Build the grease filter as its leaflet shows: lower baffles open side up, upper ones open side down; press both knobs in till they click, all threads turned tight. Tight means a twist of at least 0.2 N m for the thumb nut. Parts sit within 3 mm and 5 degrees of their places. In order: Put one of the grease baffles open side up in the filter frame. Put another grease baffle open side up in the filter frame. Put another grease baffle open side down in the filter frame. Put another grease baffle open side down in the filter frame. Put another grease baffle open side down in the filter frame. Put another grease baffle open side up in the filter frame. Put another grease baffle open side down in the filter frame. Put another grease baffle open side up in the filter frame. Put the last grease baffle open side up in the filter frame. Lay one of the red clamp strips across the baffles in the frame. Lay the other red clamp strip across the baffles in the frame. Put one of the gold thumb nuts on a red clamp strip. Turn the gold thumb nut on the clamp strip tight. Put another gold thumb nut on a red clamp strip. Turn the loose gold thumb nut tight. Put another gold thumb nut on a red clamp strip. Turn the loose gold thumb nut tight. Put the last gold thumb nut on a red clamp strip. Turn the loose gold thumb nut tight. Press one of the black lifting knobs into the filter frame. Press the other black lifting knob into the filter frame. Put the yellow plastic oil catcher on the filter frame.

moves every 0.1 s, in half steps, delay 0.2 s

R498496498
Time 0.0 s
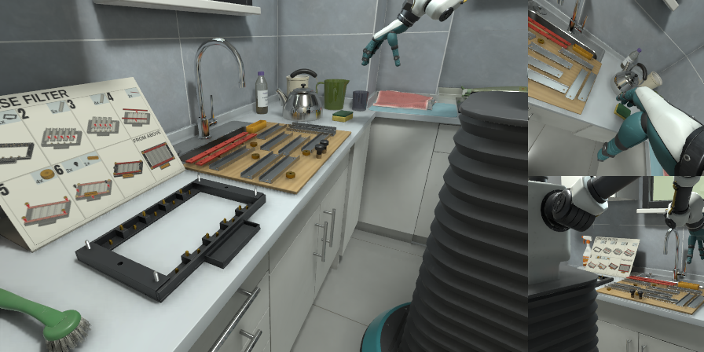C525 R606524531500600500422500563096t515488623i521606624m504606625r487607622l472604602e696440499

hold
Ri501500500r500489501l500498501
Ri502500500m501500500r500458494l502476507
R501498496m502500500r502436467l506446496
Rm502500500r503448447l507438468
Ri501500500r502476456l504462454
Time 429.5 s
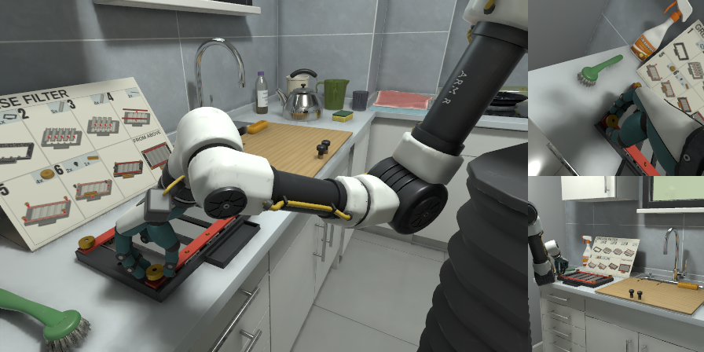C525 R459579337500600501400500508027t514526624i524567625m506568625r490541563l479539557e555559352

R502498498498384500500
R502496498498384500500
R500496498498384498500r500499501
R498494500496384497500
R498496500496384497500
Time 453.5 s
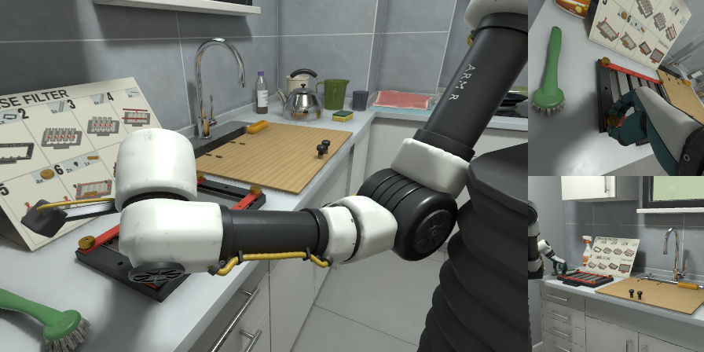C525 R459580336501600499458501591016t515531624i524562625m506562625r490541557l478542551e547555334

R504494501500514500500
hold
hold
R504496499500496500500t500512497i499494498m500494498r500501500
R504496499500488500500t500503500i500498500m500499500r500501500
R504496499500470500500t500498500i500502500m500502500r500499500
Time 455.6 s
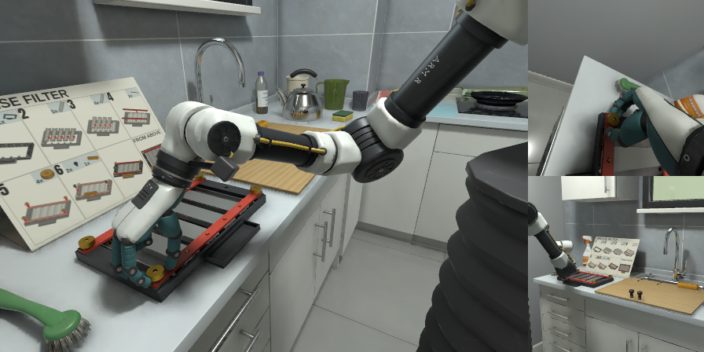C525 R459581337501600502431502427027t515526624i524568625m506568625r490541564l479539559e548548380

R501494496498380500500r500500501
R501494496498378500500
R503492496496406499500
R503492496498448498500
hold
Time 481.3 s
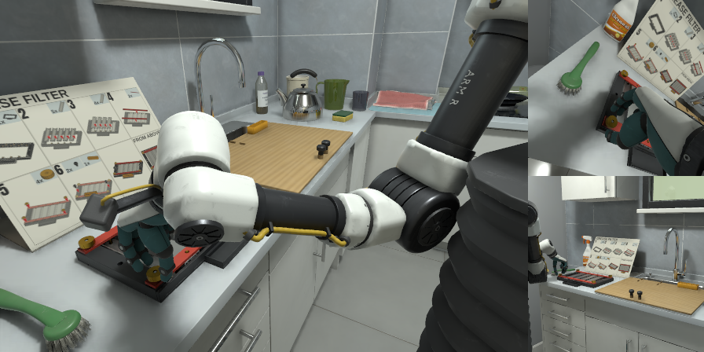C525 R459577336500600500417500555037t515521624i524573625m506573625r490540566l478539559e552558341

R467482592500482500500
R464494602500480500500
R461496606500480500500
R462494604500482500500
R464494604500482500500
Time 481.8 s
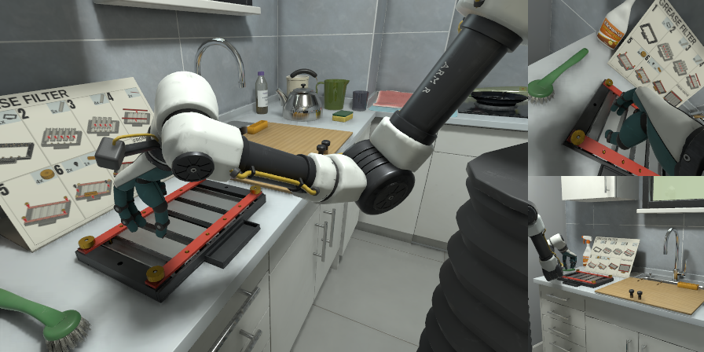C525 R452570354501600500411501545037t515521624i524573625m506573625r490540566l479539560e545553363

R464494600500482502500
R467496596500482502500
R473496577500486502500
R481496554500490502500
R490496529
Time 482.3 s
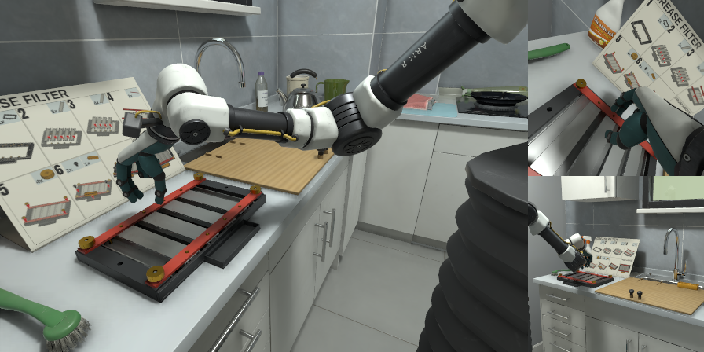C525 R443570378501600500405501531037t515521624i524573625m506573625r490540566l479539560e543539391

hold
hold
hold
hold
B501501495
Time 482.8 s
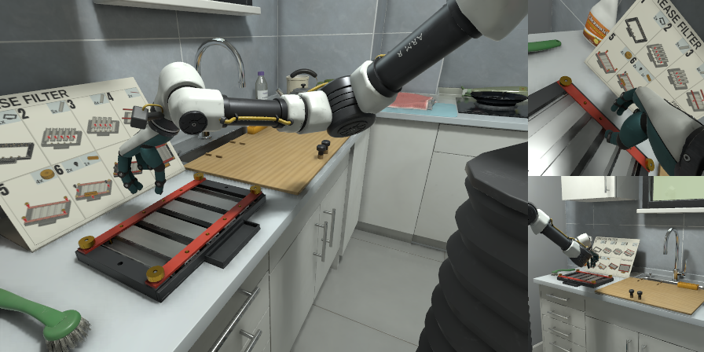C525 R440570386500600500404500527037t515521624i524573625m506573625r490540566l479539560e542534397

B501502485
B502504473
B503505461
B504506451
B505507442
B505509435
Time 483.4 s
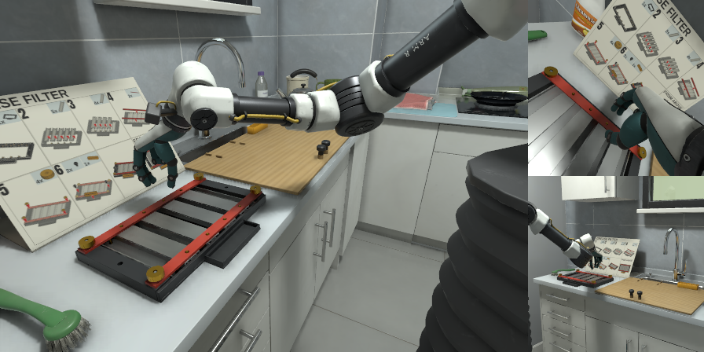C525 R446570396500600500406500534037t515521624i524573625m506573625r490540566l479539560e549534399

B506510428
B506510423
B507510420
B507510417
B507510418
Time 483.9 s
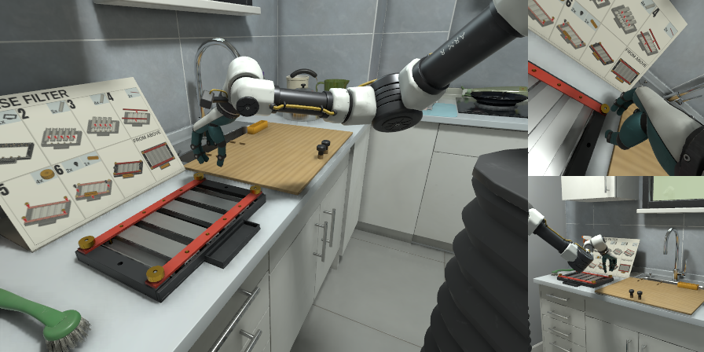C525 R471570425500600500417500555037t515521624i524573625m506573625r490540566l479539560e571534404

B507510420
R500496498 B506510423
B506510429
B505509435
B505507443
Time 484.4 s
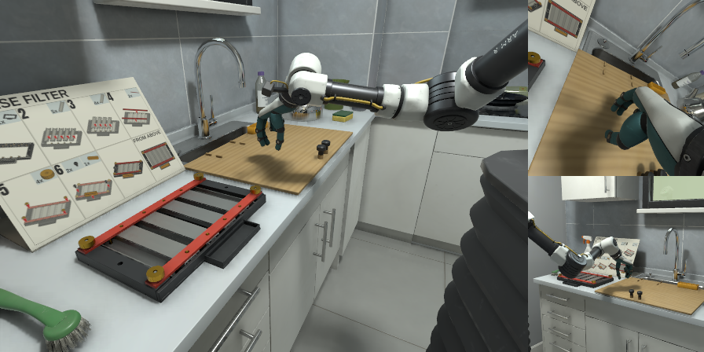C525 R510570452500600500436500577037t515521624i524573625m506573625r490540566l479539560e600534403

B504506453
B503505462
B502504473
B501502485
hold
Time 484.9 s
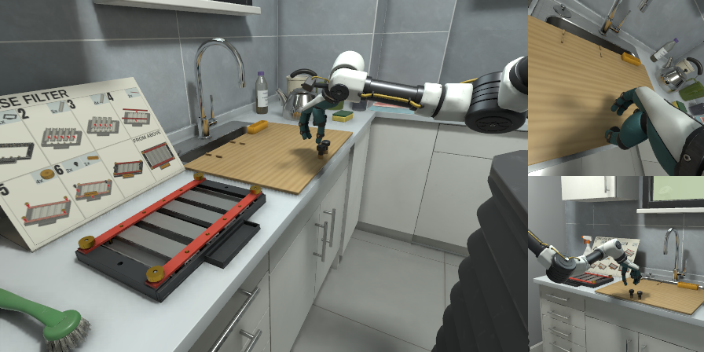C525 R539570463500600500452500588037t515521624i524573625m506573625r490540566l479539560e617534397

hold
hold
R504510501 B500500500
R508520501
R510530499500502500500
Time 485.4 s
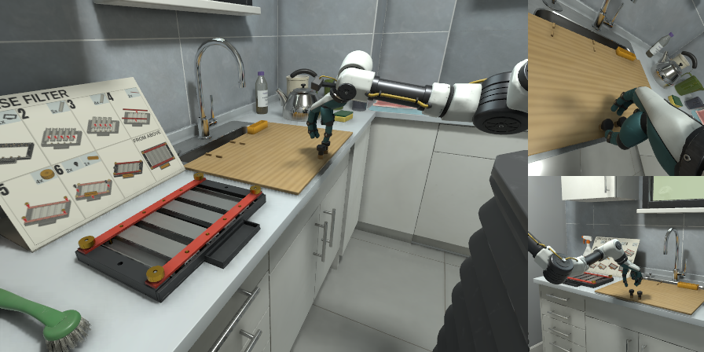C525 R543570464500600500455500589037t515521624i524573625m506573625r490540566l479539560e620534396

R504526499
R502524498
R500520498
R500512498
hold
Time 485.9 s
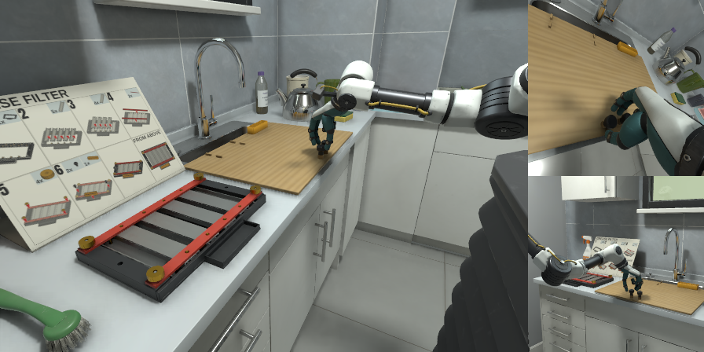C525 R544576465500600499456500590037t515521624i524573625m506573625r490540566l479539560e620536394

hold
hold
Rt500512500i500489500m500489500
hold
Rt500512500i500489500m500489500
Rt501504498i499500499m500499499
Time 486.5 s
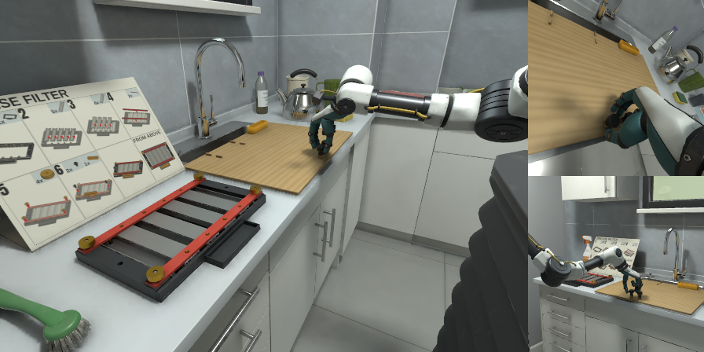C525 R544578465500600500456500590027t515526625i524568625m506568625r490540566l479539560e619537393

Rt502516494i499495498m500495497r500500498l500500498
Rt504527489i498490496m499489494r500500497
Rt503528489i498486496m499487494l501500497
Rt503527489i498485495m499485493r500500497
Rm500485494r500500497l501500498
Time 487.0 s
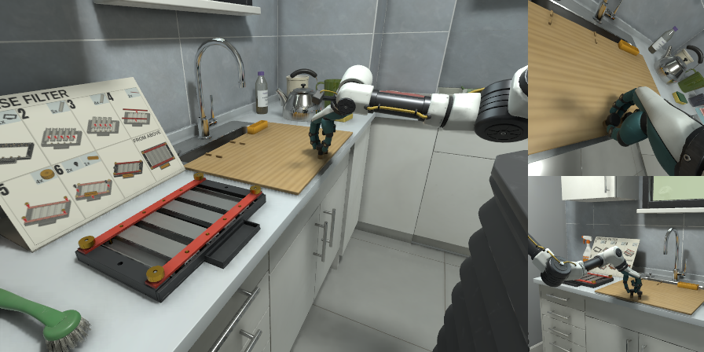C525 R544578465500600500456500590020t515531623i524566625m506565625r490540564l479539558e619537393

Rl500500498
Rm500486494r500500497l500500498
hold
Rr500501497l500501498
R500484498
R500466498
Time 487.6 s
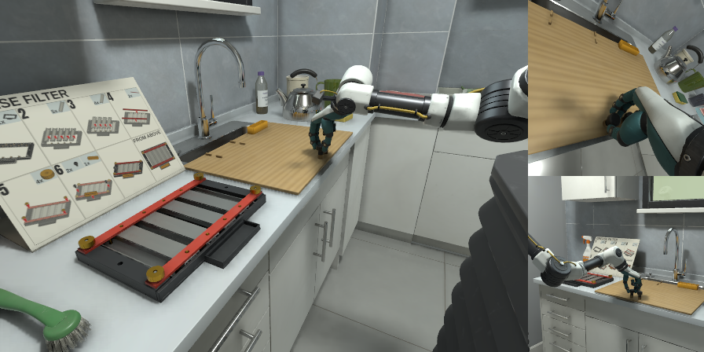C525 R544578465500600500456500590019t515531623i524566625m506565625r490540560l479539554e619537393

R485454488502496500500r500501498l500501498
R462456469500490500500
R435468447500482500500
R412480432500478500500t502526490i497485495r499501499l500501499
R403492424500476500500
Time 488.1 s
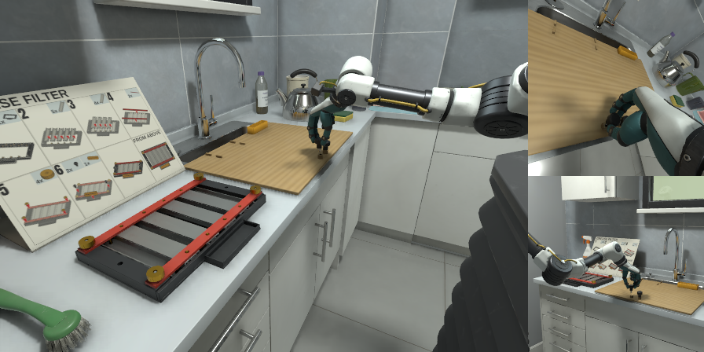C525 R542572463500600500453500588019t515531623i524566625m506565625r490541557l478541552e619536394

R399496424500474500500
R401498424500474500500
R402498422500474500500
R402496422500474500500
R402496422500474500500
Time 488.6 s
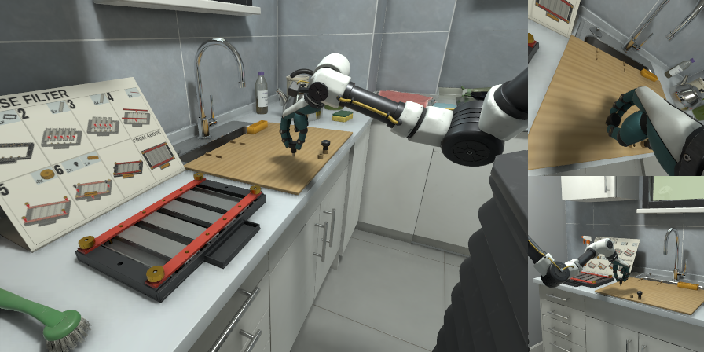C525 R519570446500600500437500577020t515531623i523566625m505565625r490542556l478542551e598546383

R402496422500474500500
R402496422500474500500
R403496424502474502500
R405496427502474502500
R416496432500478502500
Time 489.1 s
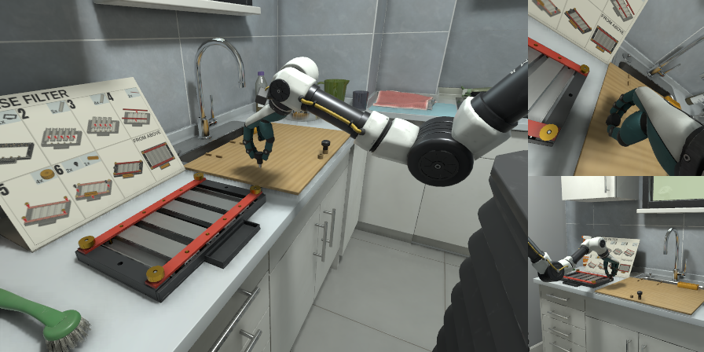C525 R496570428501600500422501562020t515531623i523566625m505565625r490542556l478542551e576547369

R433494446500482500500
R458496464500490500500
R480496483
hold
hold
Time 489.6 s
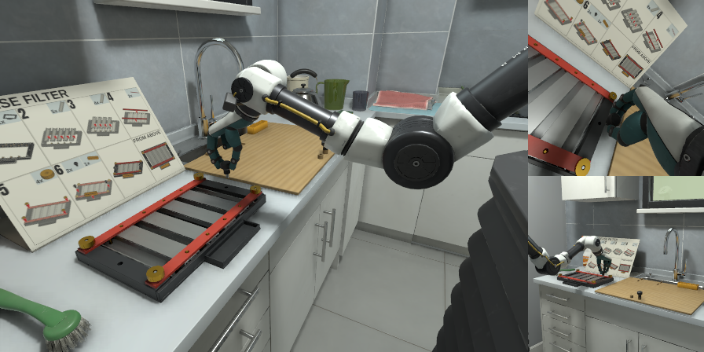C525 R477570414500600500412500548020t515531623i523566625m505565625r490542556l478542551e561543360

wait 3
R502496498
hold
hold
Rt501526490r500501500
hold
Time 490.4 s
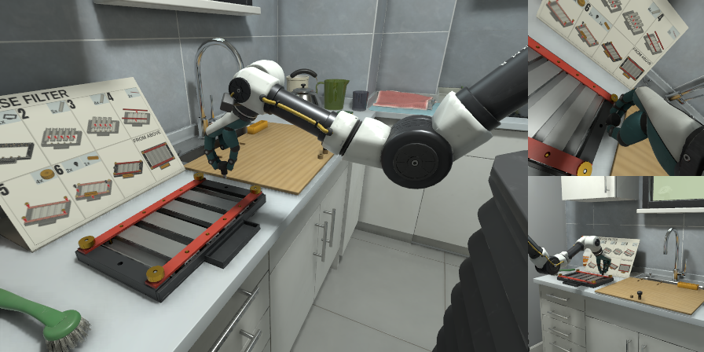C525 R477570414500600500412500548020t515531623i523566625m505565625r490542556l478542551e561543360

hold
R505508495502498502500
R507518493501498504500
R507524493501500504500
R503518496501500504500
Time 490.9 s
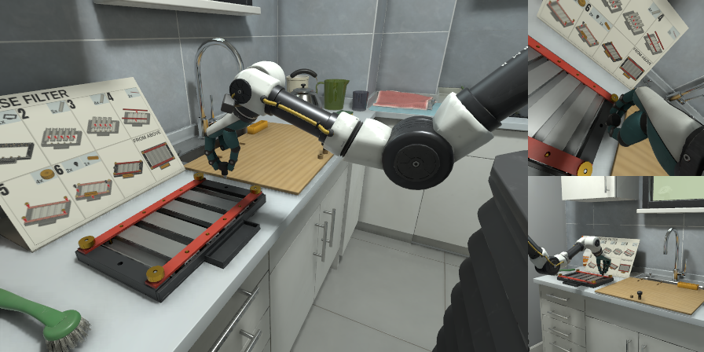C525 R477571414499600500412499548020t513531623i523565625m505565625r490543556l478542551e561543359

hold
hold
R500496498
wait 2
R501504496t504526490m500485494
R499512496
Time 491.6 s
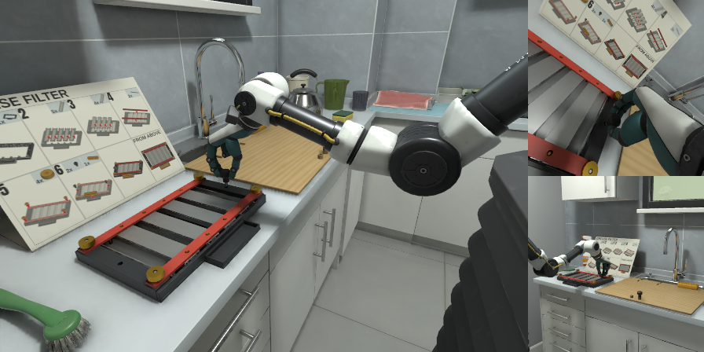C525 R477575413497600501412497547020t513531623i523565625m505565625r490543556l478542551e564546358

R499516496
R500514498
R502508498
hold
R500496498
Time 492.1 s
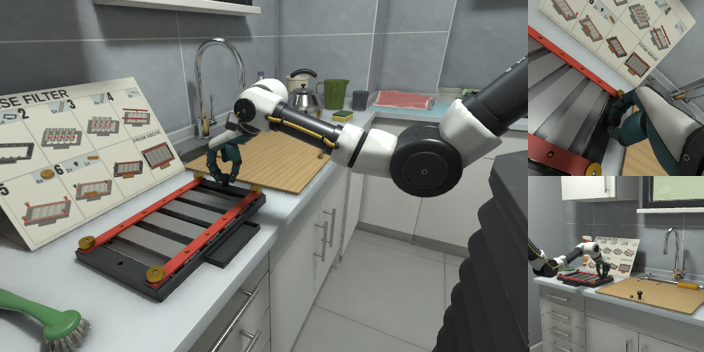C525 R477579413497600501412497547020t513531624i523565625m506565625r490543556l478542551e564546358

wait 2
R500502498
R501510496
R501514496
R503520496
R503524496
R503526496
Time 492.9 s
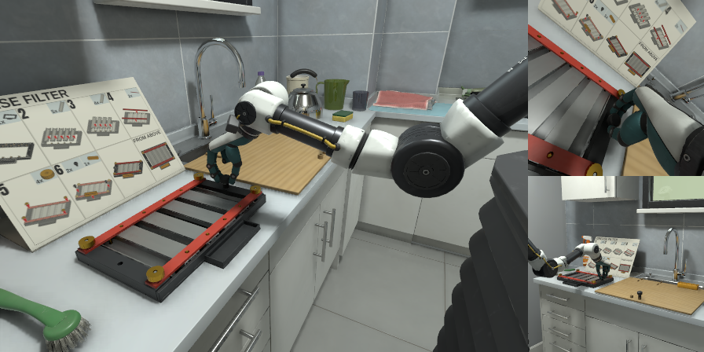C525 R477579413497600501412496548019t513530624i523565625m506565625r490543556l478542551e564546358

R503526496
Rt505529489i499487496m500487495
R503514496
R503504496
R501496496
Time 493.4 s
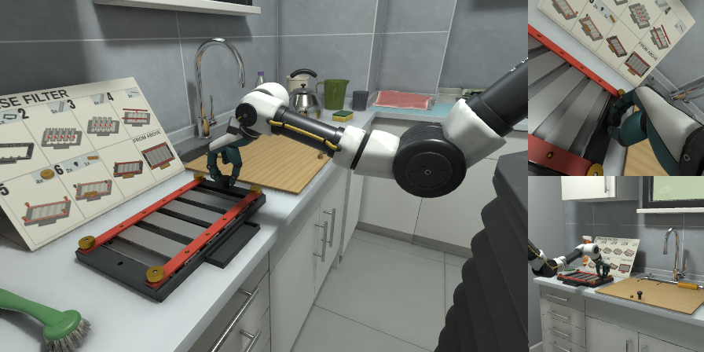C525 R477579413496600502412496548019t513530623i524564624m506565624r490543556l478542551e565546358

R501492496
R501488496498500500500
R501486496
R501486496
hold
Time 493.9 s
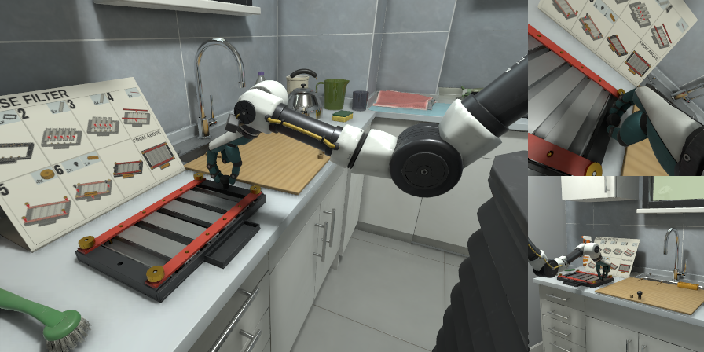C525 R477579414498600500412498548019t514531624i524565625m506565625r490543556l478542551e564546358

hold
Rt502514496i499493498m500492497
Rt500499500i500499500m500499500
Rt500498500i500502500m500502500
Rt500496500i500504500m500504500
Rt501493500i500507500m500506499r500499502l500499501
Rt501493500i500505500m500506499r500497503l501498505
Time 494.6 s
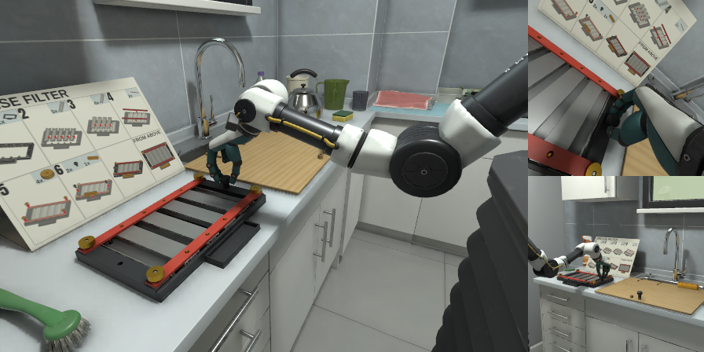C525 R477578413497600500412497548023t514528624i524566625m506567626r490543556l478542551e564546358

Rt501496500m500503500r500498506l500498503
Ri499500500m500500501r500499504l501498506
R502484498m500499500
R502462498m500499500r500500502l501499504
R516450512500504500500r500500502
